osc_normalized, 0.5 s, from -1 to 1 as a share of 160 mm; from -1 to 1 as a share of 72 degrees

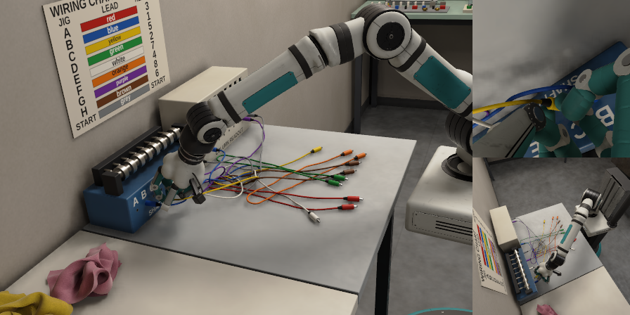R 670 416 49, 52 2 -85, 85 5 52, 19, tips 0 28 100, 26 -8 108, 11 4 140, -11 7 141, -26 -9 108. Camera -70 1227 666, 50 -75 -43, -85 -52 -8

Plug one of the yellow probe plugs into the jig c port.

[0.029, 0.000, -0.008, 0.008, 0.022, -0.135, 0.95, 0.000, 0.000, 0.000, 0.000, 0.000, 0.000, 0.000, 0.000, 0.000, 0.000, 0.000, 0.000, 0.000, 0.000, 0.000]
